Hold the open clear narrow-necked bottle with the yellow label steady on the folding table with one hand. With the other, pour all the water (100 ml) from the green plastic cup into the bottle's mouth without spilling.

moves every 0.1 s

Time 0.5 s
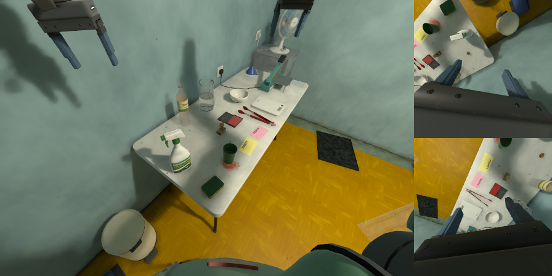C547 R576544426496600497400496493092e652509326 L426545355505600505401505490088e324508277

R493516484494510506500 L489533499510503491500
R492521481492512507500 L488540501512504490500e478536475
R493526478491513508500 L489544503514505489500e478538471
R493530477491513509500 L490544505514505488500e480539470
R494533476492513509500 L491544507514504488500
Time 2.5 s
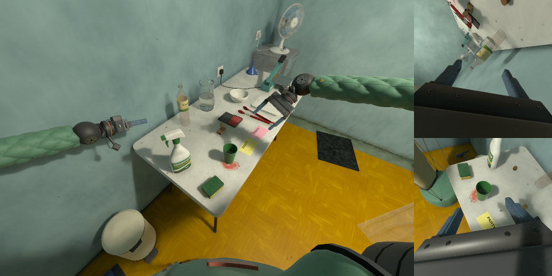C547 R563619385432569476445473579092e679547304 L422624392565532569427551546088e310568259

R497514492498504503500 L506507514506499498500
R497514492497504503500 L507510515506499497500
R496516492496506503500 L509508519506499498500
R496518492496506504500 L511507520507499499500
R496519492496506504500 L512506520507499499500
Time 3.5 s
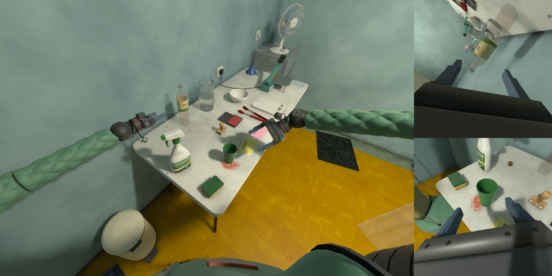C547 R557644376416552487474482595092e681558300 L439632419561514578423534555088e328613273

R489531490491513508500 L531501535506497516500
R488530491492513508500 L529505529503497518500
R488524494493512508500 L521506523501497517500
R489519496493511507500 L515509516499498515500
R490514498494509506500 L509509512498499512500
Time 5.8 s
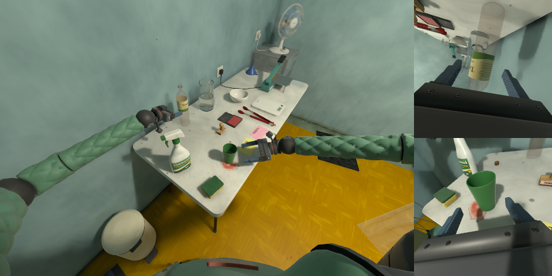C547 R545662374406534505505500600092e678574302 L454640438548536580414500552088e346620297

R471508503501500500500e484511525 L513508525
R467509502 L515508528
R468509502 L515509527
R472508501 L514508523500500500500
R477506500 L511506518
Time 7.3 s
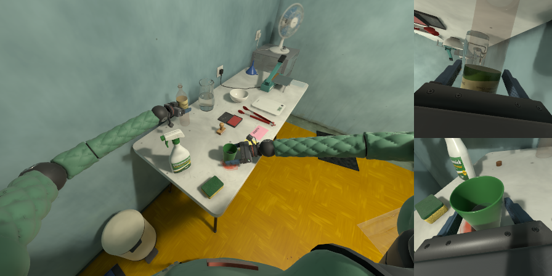C547 R525669375406534505505500600086e667583315 L464648456548536580414500552088e361621311

hold
R499499499500500500497 L499498498
hold
R500498499500500500497 L499499499500500500497
R500498499
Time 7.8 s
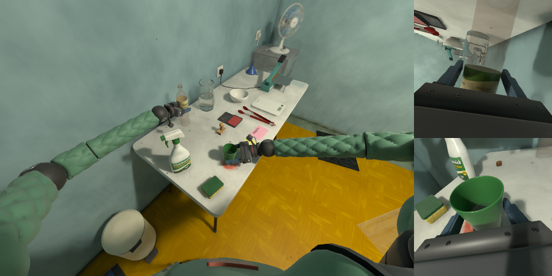C547 R525669375406534505505500600080e667583315 L464648456548536580414500551082e361621311

R499498499500500500497 L500498499500500500497
R499499499 L500498498
R499499499500500500497 L499498498500500500497
hold
R499498499500500500497 L499499499500500500497
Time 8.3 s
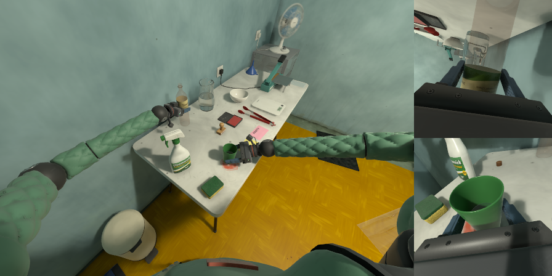C547 R525669375406534505505500600071e667583315 L464648456548536580414500551073e361621311

L500499499
R500498499500500500497 L500498499500500500497
hold
R499499499500500500497 L500499498500500500497
L499499498
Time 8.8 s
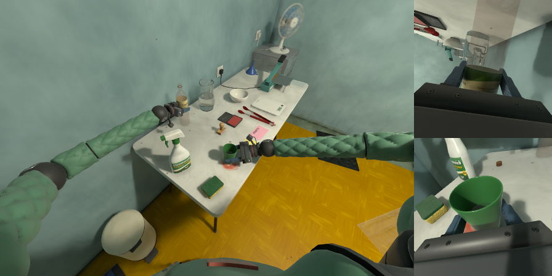C547 R525669375406534505505500600067e667583315 L464648456548536580414500551067e361621311

R499499499500500500497 L499499499500500500497
hold
R499498499 L500498499500500500497
R499494500
R499489500
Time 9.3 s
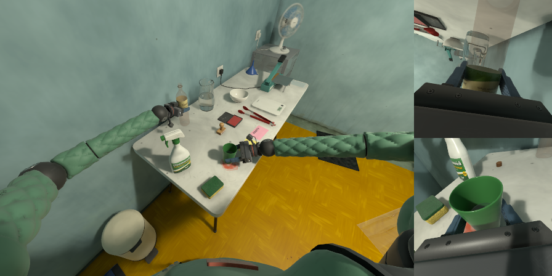C547 R525668375406534505505500600067e667583315 L464648456548537580414500551063e361621311

R498482502 L499498498500500499497
R497477504e499486507
R495472509501501500500e496483511
R493469513500502500500e495485511
R490466520500503500500
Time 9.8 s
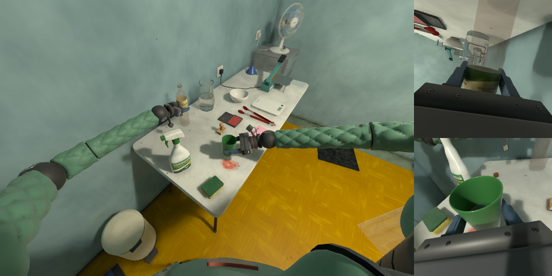C547 R523655380406534507507501600067e668575317 L464648456548536580414501551063e361621311

R487465526500504500500 L500499499
R485465531500505500500
R484466534501506500500
R483470534502507499500
R482471536503507499500
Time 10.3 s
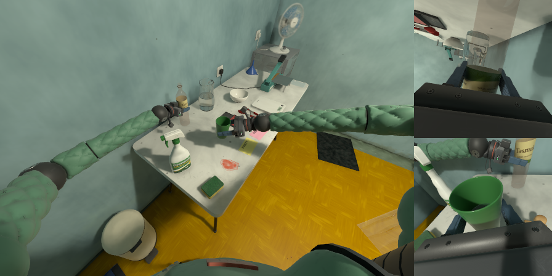C547 R514638398408534517518499598067e663568324 L464648456548536580414501551063e361621311

R482472537505507499500
R482474537506507499500e480491523
R481474538507508498500
R480476538508508498500
R480477539510508497500
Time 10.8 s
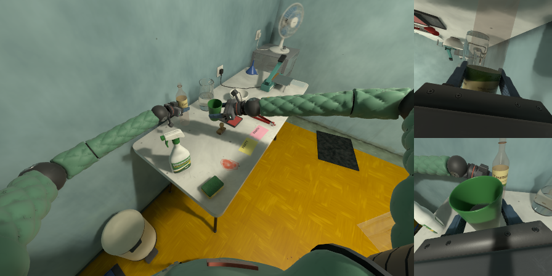C547 R505626418412534533530486594067e654562335 L464648456548536580414501551063e361621311

R481477540511508496500
R479476540511507496500
R479479539512507496500
R479479540513508495500
R479480540513508494500
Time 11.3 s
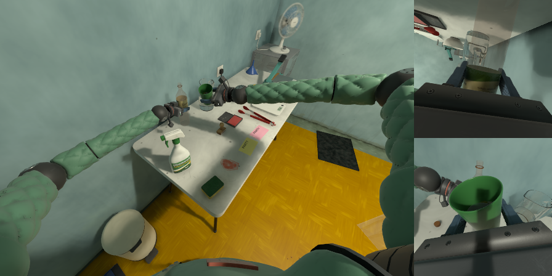C547 R495615440420531551540464584067e641557346 L464648456548536580414501551063e361621311

R477480539513507493500
R477481538513507493500
R478483536513506493500e460495524
R478483533513505493500e462497521
R479486529512505493500e463498519
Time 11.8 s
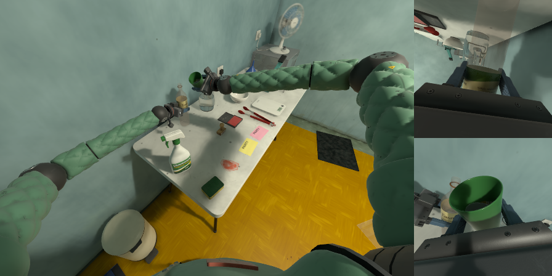C547 R483607459430527566542442569067e624549357 L464648456548536580414501551063e361620310

R480489525511504493500e463500518
R481487522510503494500e467499515
R482491518508502494500e468503514
R483492514507501495500e471504512
R483493510507500496500e474505510
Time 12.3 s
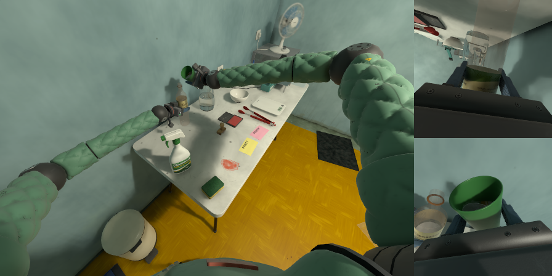C547 R474603470435523572538428558067e610547363 L464648456548536580414501551063e361621310

R485495504506500497500e477507509
R487497500504500498500
R490498498502500499500
R494499496501500499500
R497499496
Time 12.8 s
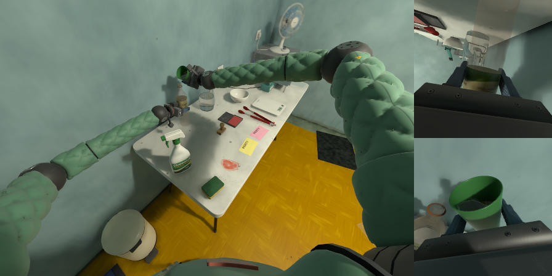C547 R468603470435522573535423554067e604546365 L464648455548536580414501551063e362621310

R499498498
hold
hold
hold
hold
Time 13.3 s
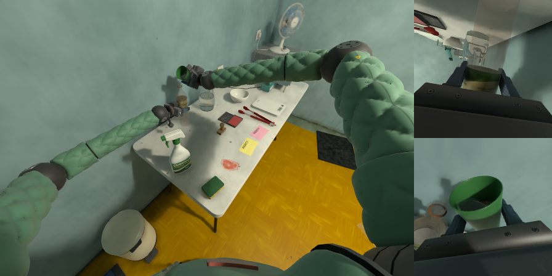C547 R468603470435522573535423554067e604546365 L464648455548536580414501551063e361621310

R501498498
R502498498
hold
hold
hold
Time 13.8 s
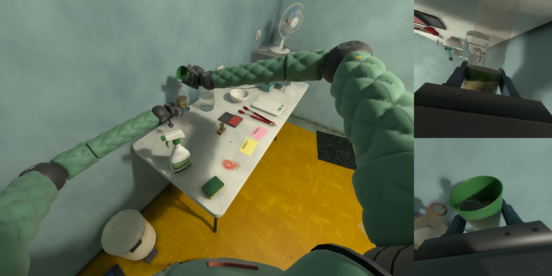C547 R468603470435522573535423554067e604546365 L464648455548536580414501551063e361621310

hold
hold
hold
hold
hold
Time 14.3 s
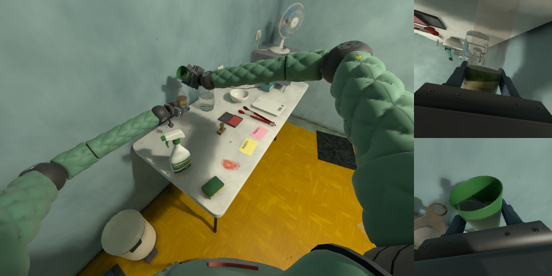C547 R468603470435522573535423554067e604546365 L464648455548536580414501551063e362621310

hold
hold
hold
hold
hold
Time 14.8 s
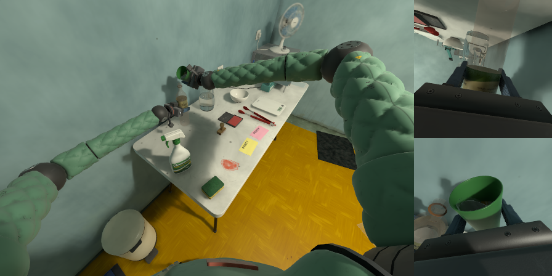C547 R468603470435522573535423554067e604546365 L464648455548536580414501551063e362621310

hold
hold
hold
hold
hold
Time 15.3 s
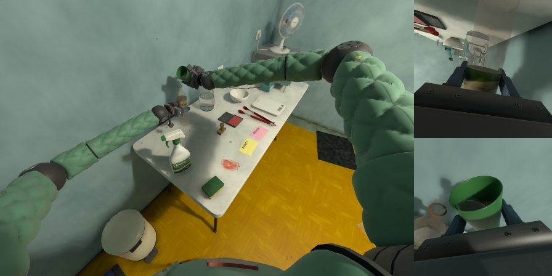C547 R468603470435522573535423554067e604546365 L464648455548536580414501551063e362621310

hold
hold
hold
hold
hold
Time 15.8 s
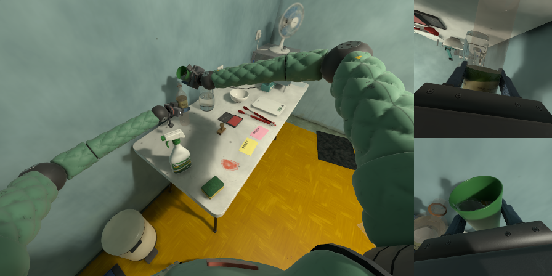C547 R468603470435522573535423554067e604546365 L464648455548536580414501551063e362621310

hold
hold
hold
hold
hold
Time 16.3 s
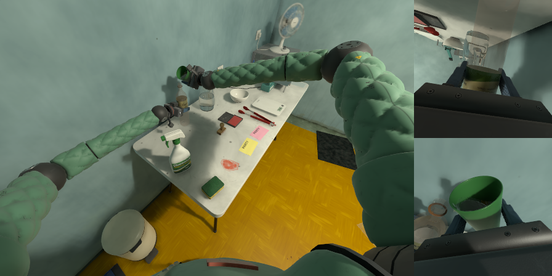C547 R468603470435522573535423554067e604546365 L464648455548536580414501551063e362621310

hold
hold
hold
hold
R501497499501500499500
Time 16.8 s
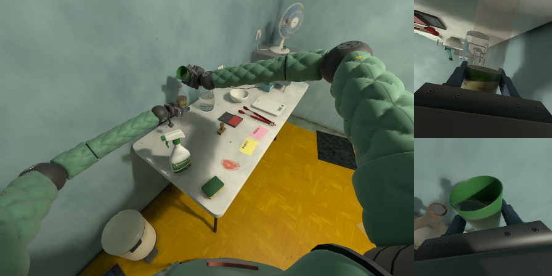C547 R468603470435522573535423554067e604546365 L464648455548536580414501551063e361621310

R501496498503500498500
R500496498504500498500
R500497498505501497500
R499496498506500496500
R499496497506500496500
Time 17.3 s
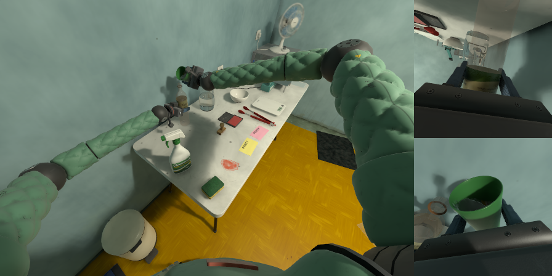C547 R468602470437519575531417547067e604545365 L464648455548536580414501551063e361621310

R499496498506500497500
R499496498506500497500
R500497498506500496500
R500496499506500496500
R500495499505500497500
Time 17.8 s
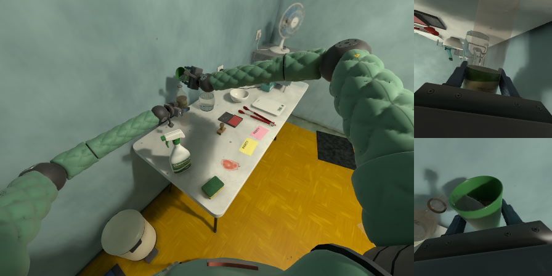C547 R468601470438515577525411538067e603545365 L464648455548536580414501551063e361621310

R501494500505500497500
R502492500505500497500
R502492500505500497500
R502493500504500497500
R501495500504500498500
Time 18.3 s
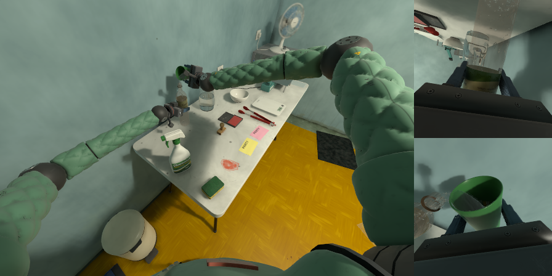C547 R468599470439512578520407531067e603543365 L464648455548536580414501551063e361621310

R501495499504500498500
R501497499503500498500
R500496499502500499500
R500497498502500499500
R500497498502500499500
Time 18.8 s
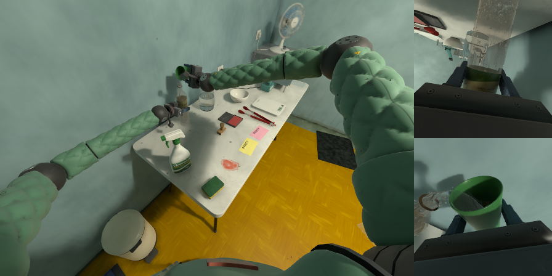C547 R468598470439510579517405526067e602543365 L464648455548536580414501551063e361621310

R500496499502500499500
R500497499502500499500
R501496498502500499500
R501497498502500499500
R501496498502500499500
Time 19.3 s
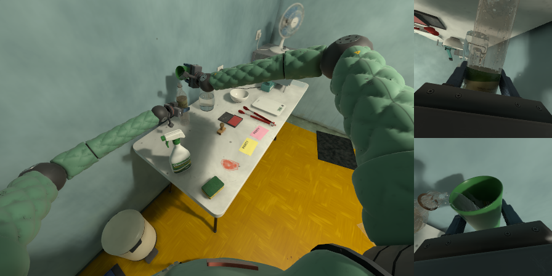C547 R468597470439509579516404523067e602543365 L464648455548536580414501551063e362621310

R500497498502500499500
R500496499502500499500
R500497499502500498500
R500497498502500498500
R500497498502500499500
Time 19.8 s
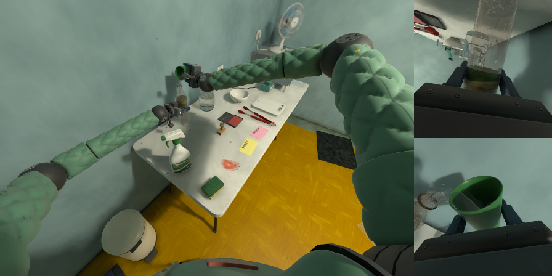C547 R468597470439508579513403520067e602542365 L464648455548536580414501551063e362621310

R501496498503500499500
R501496499503500499500
R500497498502500499500
R500497498502500498500
R500496498503500498500
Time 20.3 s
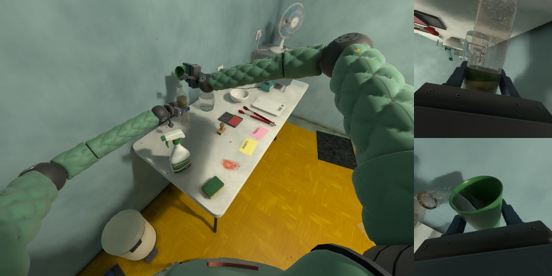C547 R468596470440506579510402515067e601541365 L464648455548536580414501551063e361621310

hold
R500496498502500499500
R500496498503500498500
R500496498503500498500
R500496498503500499500
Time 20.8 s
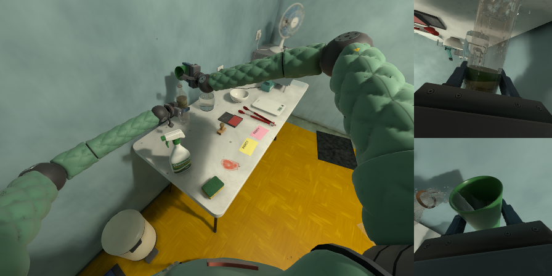C547 R467595469440504580507401511067e601541366 L464648455548536580414501551063e362621310

R500496498503500499500
R500497498503500498500
R500496498503500498500
R500496498503500498500
R500496498503500498500
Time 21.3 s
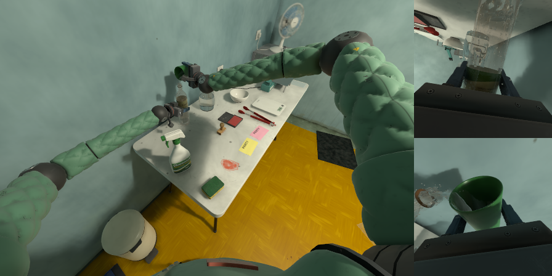C547 R467594469440502580504400505066e601540366 L464648455548536580414501551063e362621310

R500496498503500498500
R500496498503500498500
R500497497503500499500
R500497497503500499500
R500498497503500498500
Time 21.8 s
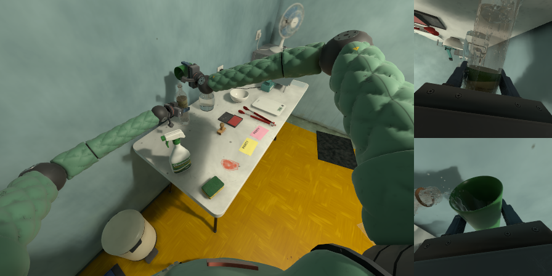C547 R467593468440499580501400500066e600540366 L464648455548536580414501551063e362621310

R499498497503500498500
R498499496504500498500
R498499495504500497500
R498499495504500497500
R498498496505500497500
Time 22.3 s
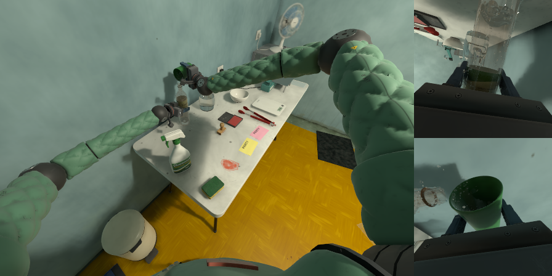C547 R466594467440497580496400493066e599539366 L464648456548536580414501551063e362621310

R499498496505500497500
R500496497505500497500
R500496497505500497500
R500497497504500498500
hold
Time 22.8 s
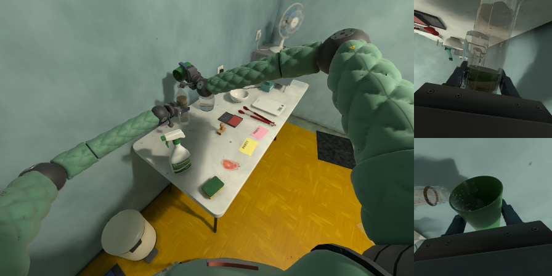C547 R465593466440493579491402485066e598539366 L464648456548536580414501551063e362621310

R501498499501500499500
hold
R500498499500500500500
hold
hold
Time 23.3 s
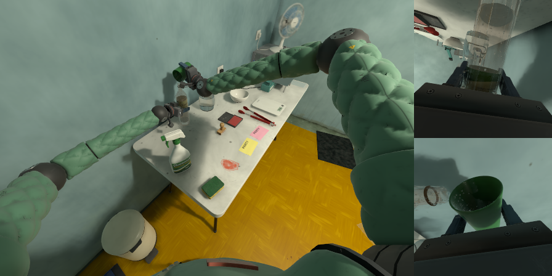C547 R465593466440494579491402485066e598539366 L464648456548536580414501551063e362621310

hold
hold
R503497500498500502500
R504497501495500503500
R506498501493500505500
